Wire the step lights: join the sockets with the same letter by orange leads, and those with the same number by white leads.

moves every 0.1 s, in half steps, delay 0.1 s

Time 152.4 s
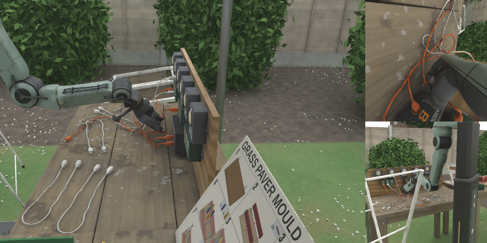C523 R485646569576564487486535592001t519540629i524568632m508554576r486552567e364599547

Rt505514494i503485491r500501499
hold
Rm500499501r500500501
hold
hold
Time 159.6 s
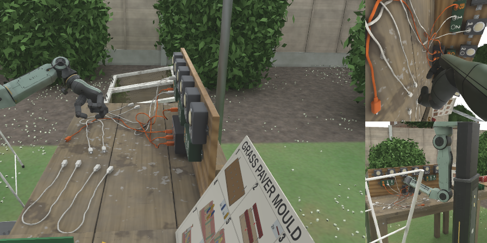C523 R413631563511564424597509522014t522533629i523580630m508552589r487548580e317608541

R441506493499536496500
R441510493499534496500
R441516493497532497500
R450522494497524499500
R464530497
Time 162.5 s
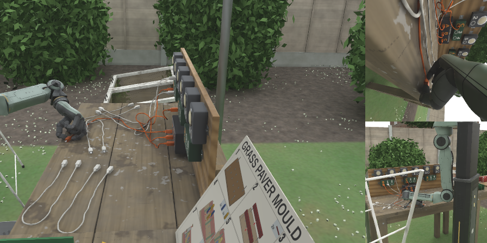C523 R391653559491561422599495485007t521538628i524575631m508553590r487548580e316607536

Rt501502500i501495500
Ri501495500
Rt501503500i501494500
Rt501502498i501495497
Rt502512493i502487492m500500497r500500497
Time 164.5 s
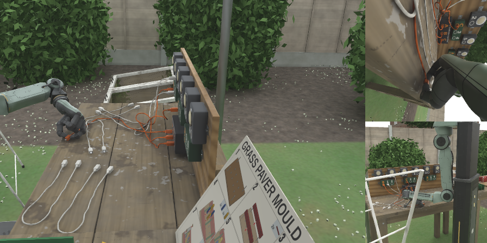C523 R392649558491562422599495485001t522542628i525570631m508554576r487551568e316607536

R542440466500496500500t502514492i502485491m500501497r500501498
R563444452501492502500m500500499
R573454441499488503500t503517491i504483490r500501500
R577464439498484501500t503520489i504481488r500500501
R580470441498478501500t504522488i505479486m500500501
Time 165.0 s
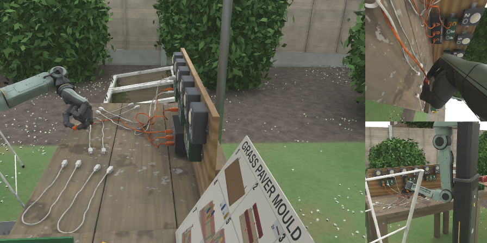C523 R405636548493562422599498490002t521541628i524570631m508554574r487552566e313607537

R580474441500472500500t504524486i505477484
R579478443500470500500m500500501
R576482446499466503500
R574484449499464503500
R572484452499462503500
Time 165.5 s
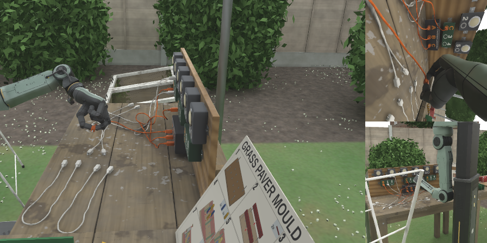C523 R429629531513562423598502517001t521542628i525570631m508554575r487552567e313608543

R568486454499462503500
R563490458499462503500
R560490461499462503500
R557490465498462501500
R555492465498462501500
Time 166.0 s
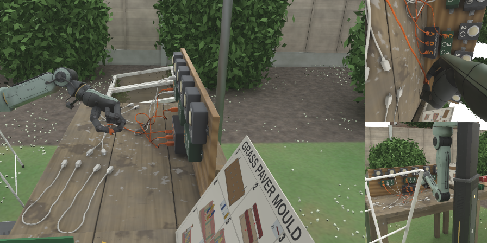C523 R446626520534562429588505547001t521542628i525570631m508554575r487552567e319608546

R553494466499462503500
R552492469499462503500
R549492472497462503500
R545494473497462503500
R545494473497462503500
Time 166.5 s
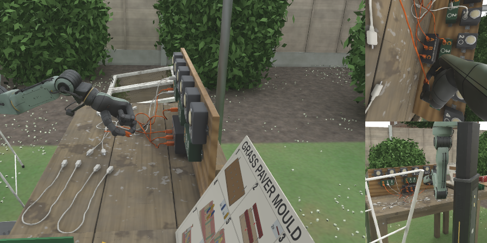C523 R463623511557562446563509577001t521542628i525570631m508554575r487552567e337607541

R546496475497464503500
R544496476497464503500
R543494479496462501500
R541494479496462501500
R539496480494464502500
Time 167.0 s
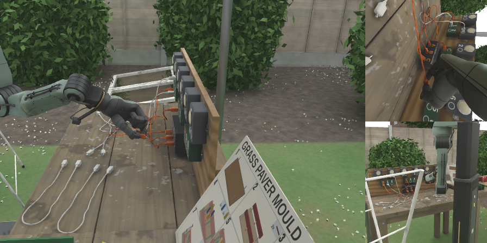C523 R474622506570562465535513593001t521542628i525570631m508554575r487552567e352603532

R540496482494464502500
R541496484496464501500
R539498485496464501500
R540498486496464501500
R543498489496468501500
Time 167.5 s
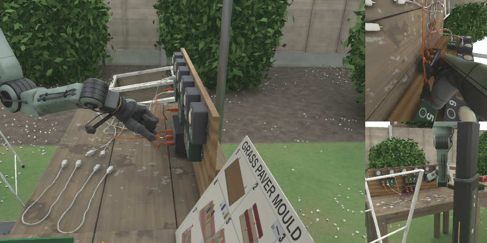C523 R486621502578561488501518598001t521542628i525570631m508554575r487552567e370593520

R545496493496480501500
R542498496498492501500
R528498500
R512498502
Rt505521488i504479486
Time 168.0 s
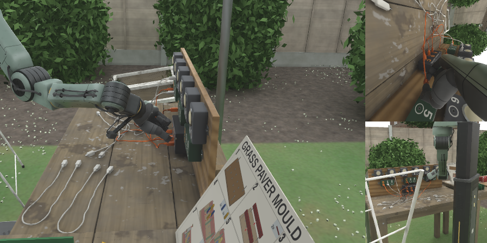C523 R497621501579562500485520597001t521542628i525570631m508554575r487552567e384581513

Rt504517491i503482489m500500499r499500499
Rt503513493i502486491m500501498r499501498
Rt503510495i502489493r500501499
Rm500501500r500500501
Rt502511495m500499501
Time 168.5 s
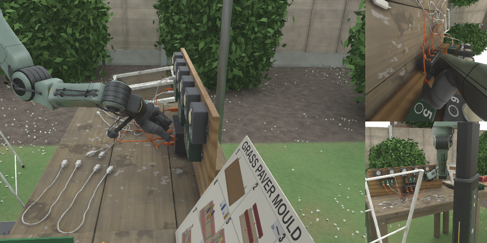C523 R497621501579562500485520597002t523541628i524570631m508555574r486553566e384581513

hold
hold
R513498499500502500500
R523498497
R523498499499502498500
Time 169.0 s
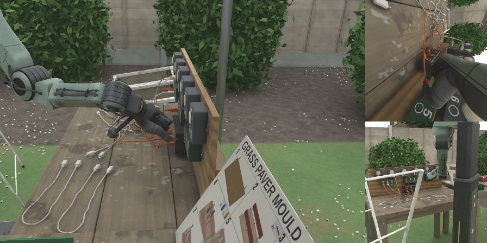C523 R499621501579561499486520597002t523541628i525570631m508554575r486552567e386579512

R517498500501504497500
R512500502
R509500501
R509498501
R509498501
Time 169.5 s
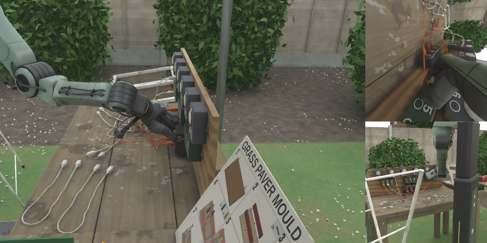C523 R503621500579561498488519597002t523541628i525570630m508554575r486552567e388577512

R509500501
R509500501t501513494i502487493m500500501
Rt501516492i503484491
Rt502518491i504482490
Rt502521489i505480488
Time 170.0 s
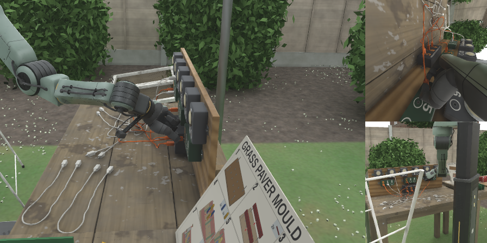C523 R504620501579561498488519597002t524541628i524570630m508554576r486552567e389576512

R504500500t502523487i505478486
Rt502524486i505477485
hold
R504500500
hold
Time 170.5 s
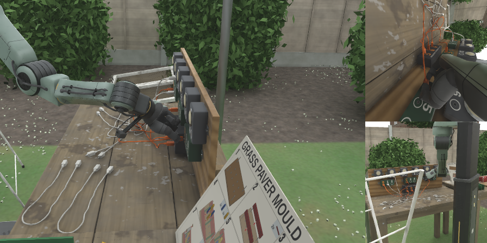C523 R504620501579561498488519597002t524541628i525570630m508554576r486552567e389576512

R507500502500502500500
R509500501
R512500502
hold
R513500501
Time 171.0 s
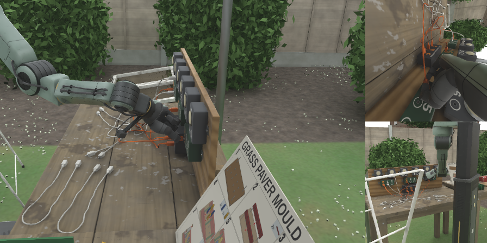C523 R504620501579561497489519598002t524541628i525570630m508554576r486552567e389576512

hold
hold
hold
hold
R504500500
R500500500
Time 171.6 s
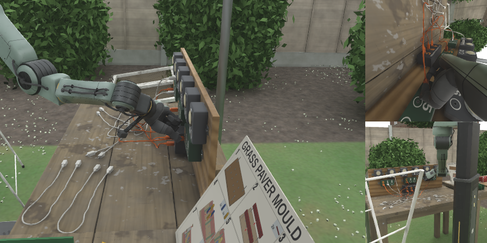C523 R505620501579561497489519598002t524541628i525570630m508554576r486552567e390575512

R496502501499502498500
R494502502
Rt501521489i504480487m500500499
R496500501500500500500t501519489i504481487
Rt502522487i505479485
Rt502524486i505477484
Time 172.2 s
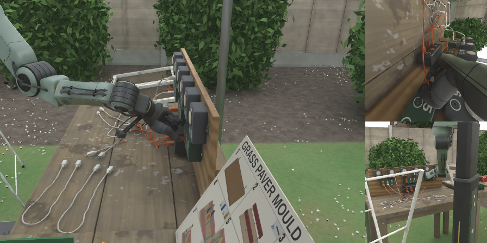C523 R505621501580560496490520598002t523541629i524570631m508554575r486552567e388577513

Rm500500501
R501500502
R505500502
R508500503
R510500503
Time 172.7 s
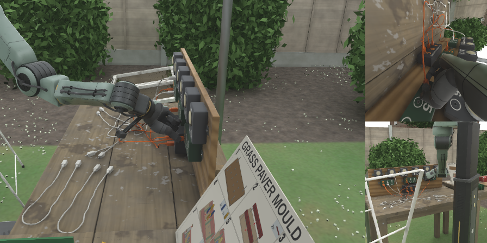C523 R505621501580560496490519598001t522541628i525570631m508554576r486552567e389577512

R507500502
R503500501
R501500502
hold
hold
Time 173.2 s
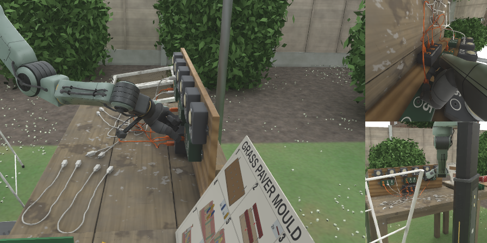C523 R505621501580560496490520598001t522541628i525570631m508554576r486552567e389577513

Rt501513494i502487493
Rt501500500i500499500
Rt500499500i500501500
Rt500499500
Rt500499500i500501500
Rt500499500i500501500
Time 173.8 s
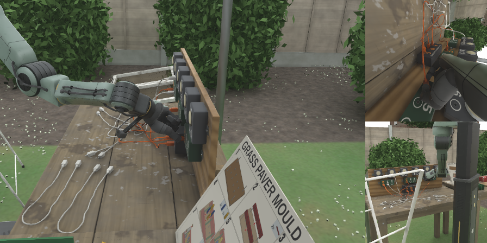C523 R505621501580560496490520598004t522540628i525571631m508554576r486552567e389577513

Rt500495500i500505499m500500501r500500501
Rt500490502i499510499m500499506r500498505
Rt500492500i498508499m500500507r501496508
Rt500497500m500500507r501497508
Rt500501499m500500507r500498507
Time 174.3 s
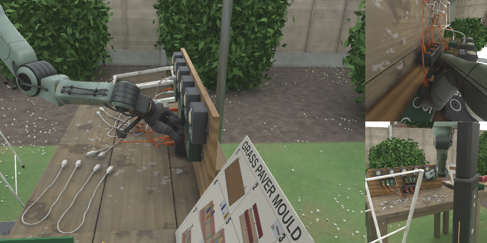C523 R505621501580560496490520598017t522531629i523580630m508554582r486549573e389577513

Rm500499506r500500505
R494498500m500499505
R483494500r500500502
R467488502501502502500
R452484508501504504500i500499500
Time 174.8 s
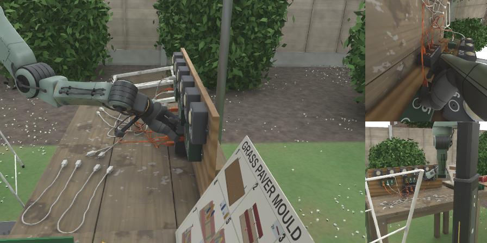C523 R503620501580560496490520598015t522532628i523581630m508553589r487548579e387578513

R441484519501510508500
R435486532501516514500
R431488544504520520500
R431492559505522524500
R432498572506524526500
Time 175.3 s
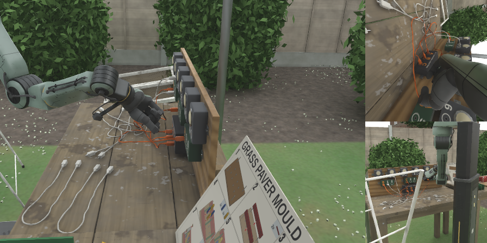C523 R485616509571570487501517599014t522532628i523580630m508553589r486548580e375590521

R435502581508526527500
R439504586510526526500
R442506587510524526500
R445508589510524526500
R448510592510524526500
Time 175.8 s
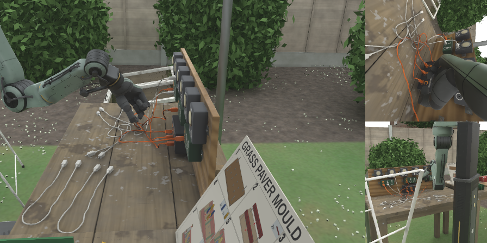C523 R465618534545587479524511596014t522532628i523580630m508553589r486548580e362600535

R450512591512524525500
R452512590514524525500
R452512590514522525500
R454512591516522524500
R454516591516522524500
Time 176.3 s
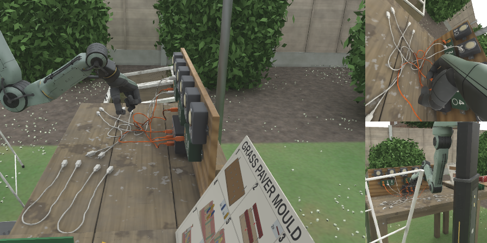C523 R451621559519597483543508590014t522532628i523580630m508553589r486548580e356603544

R456516590516522524500
R456516590517522521500
R458516590519522521500
R458518590519522521500
R458520590519522521500
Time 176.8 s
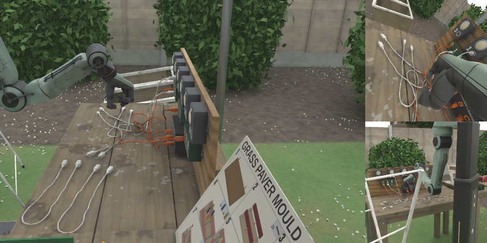C523 R438626585496600496560505580014t522532628i523580630m508553589r486548580e349605549

R458520590521522520500
R458520590521520520500
R460522589522520517500
R460522589522522517500
R460526589522522517500
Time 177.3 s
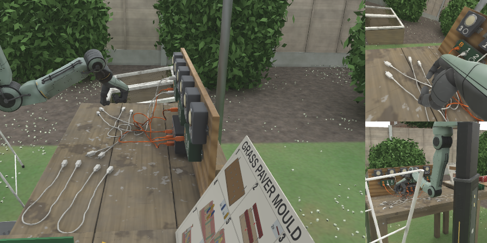C523 R426632611479596517574504567014t522532628i523580630m508553589r486548580e342606552

R462528590523520515500
R462530588525520514500
R464532583522518513500
R468534573519514510500
R478534554513510506500
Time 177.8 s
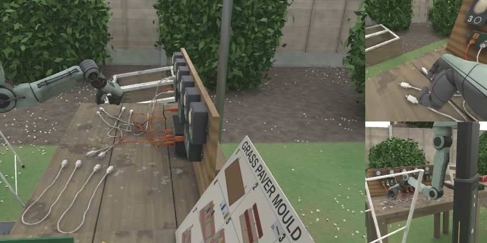C523 R416639634472588538583503555014t522532628i523580630m508553589r486548580e335607552

R487532533
R495518515
hold
hold
hold
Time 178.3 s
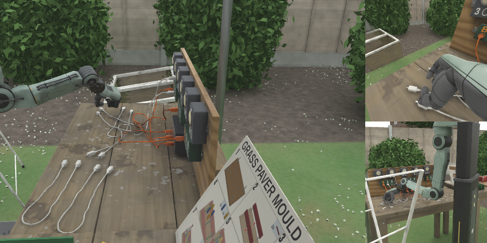C523 R414644640472586542585503552014t522532628i523580630m508553589r486548580e333607552

hold
hold
R484514515503502497500
R470528527506504493500t501505499i501496499m500500499r500500499
R470534527507504491500t500501500i500499500m499500500r500500501
R476532520505504491500t500503499i500497499r500500499
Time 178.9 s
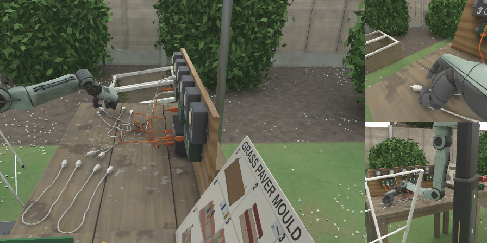C523 R410648644475586545586498551012t522534628i524578630m508553589r486548579e330608551

R485528512t501509497i501492497m500500497r500501497
R493526505t500499500i500499500m500500501r500501500
R499518503t500498501i500502501r500500501
R498512501
R500506500502500499500
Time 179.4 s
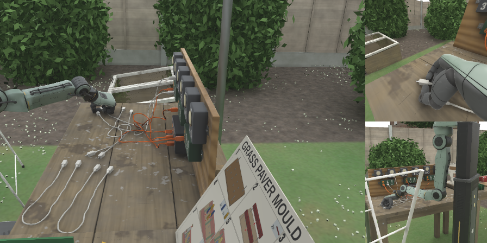C523 R407655647478586547587495550009t523536627i524577630m508552590r486549579e327608549

hold
Rt499498502
R498504501t499497502
Rt499499502i500499501
Rt499503501i500496500
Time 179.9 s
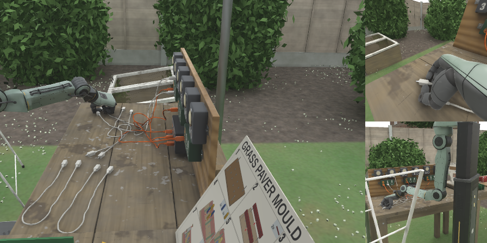C523 R407655647478585547587495550010t523536628i524578630m508552590r486549579e327608549

Ri500496500
Rt499503501i500495500
Ri500495501
hold
Rt499502501i501495500
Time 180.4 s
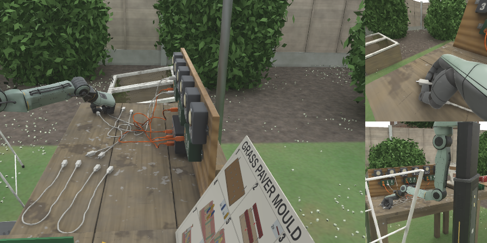C523 R407655646478585547587495550004t523539628i524572631m508552590r486549579e327608549

Rt499501499i501495497m500500499
Rt501512494i503486492m500500497r500500497
Rt502522489i505478486m500500496
Rt502524487i505477485m500500496r500500496
Rt502524487m500500496r500500497
Rt502525486i505476484m500500496r500500497
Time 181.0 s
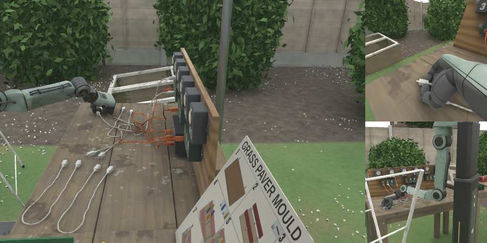C523 R407655646478585547587495550002t524540628i524569631m508552586r486549576e327608549

Rm500500496r500500497
Rm500500496r500501497
hold
Rm501500496r500501497
hold
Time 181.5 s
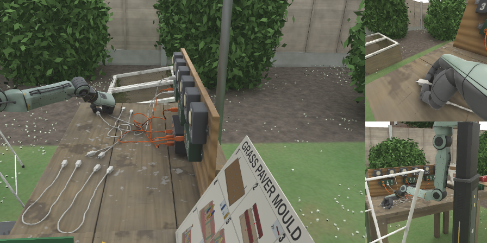C523 R407655646478585547587495550001t524540628i525569631m508553580r486550572e327608549

Rm500501497r500501497
R501502502
R500492500
R500478500m500501499r500501499
R503460497499506503500t502521488i504479486r500501498
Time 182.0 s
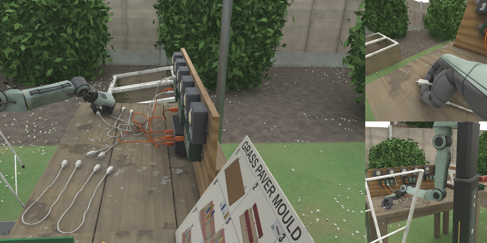C523 R407654646478586547587495550002t524540628i525569631m508554576r486551568e327608549

R505448491499512503500t501517491i503482489m500501497
R509450486498522505500t500513494i502486492r500501498
R514458481498530507500t501515492i503484490m500500499
R521462477499534509500t502518491i504482489m500500501r500501500
R523466472499536509500t502520489i504480487r500500501
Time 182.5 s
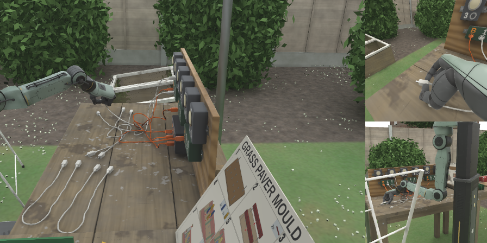C523 R410641643484585550595499532002t523540628i524569631m508555574r486552566e325608548

R527472470499536509500t502523487i505478485
R529476469499534509500t503525486i506476483m500500501
R531478469501534508500i505476483
R532482468501534508500
R535484469501534508500t503525485
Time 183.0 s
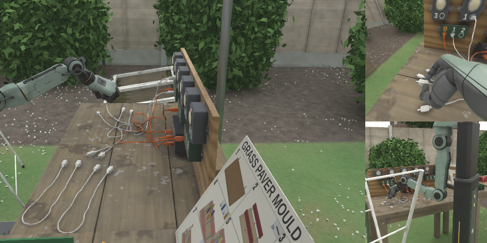C523 R418634634494584555600508499002t523540629i524569631m508555575r486552567e326608548

R536484471501536508500
R536484471501536508500
R537486473501534508500
R537488473502534506500
R537490475504534505500
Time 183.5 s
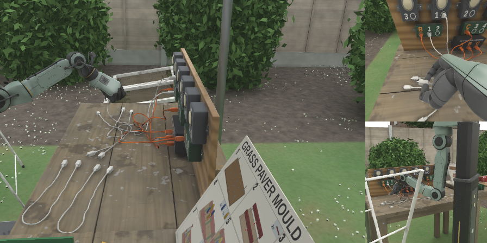C523 R429629626506582556593516466002t523540629i524569631m508555575r486552567e331608552

R539490474505534507500
R540490476505536507500
R541492478505536507500
R541492479505534507500
R541494479504534505500
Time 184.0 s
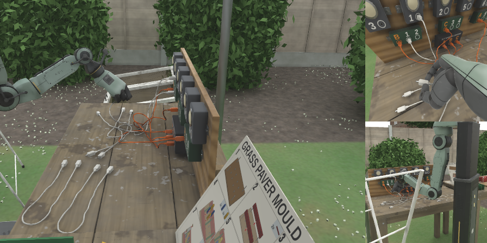C523 R440627619520580556575524439002t523540629i524569631m508555575r486552567e339606557

R542494481506536504500
R543494483506536504500
R543494483506534504500
R544494485506534504500
R544496487508534503500
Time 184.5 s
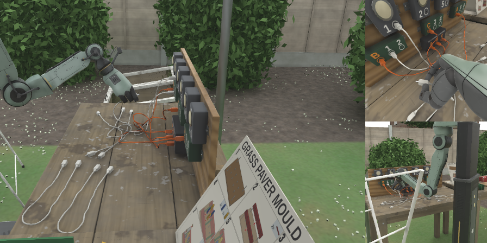C523 R452625615534578553553531421002t523540629i524569631m508555575r486552567e346604562

R545496489507536502500
R546496491507536502500
R546496492507534502500
R547498494507534502500
R545498495507536502500
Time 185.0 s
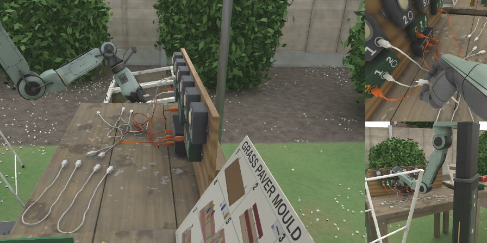C523 R466624611550575544520539410002t523540629i524569631m508555575r486552567e361598570

R546498497508536499500
R549498500508532499500
R552498501506528500500t503526485i506474483
R548498502504516499500
R542498503500506500500
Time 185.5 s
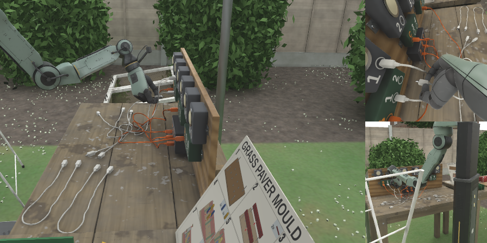C523 R479624610561572533494545411002t523540629i524569631m508555575r486552567e371590576

R524498501t503527484i506474481
hold
Rt503526485i506475482
Rt502522488i505478486m500500499r500500499
Rt502518491i504482489m500500498r500501498
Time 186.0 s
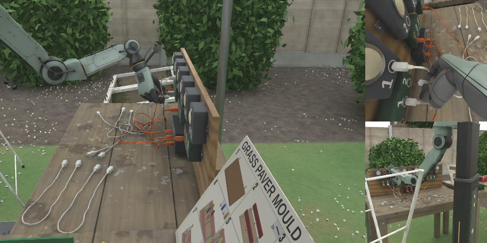C523 R485623610562572531492545411002t523540629i524568632m508555575r486552567e376587578

Rt501514494i503486492r500501499
Rm501500500
Rm500500501r500500501
hold
hold
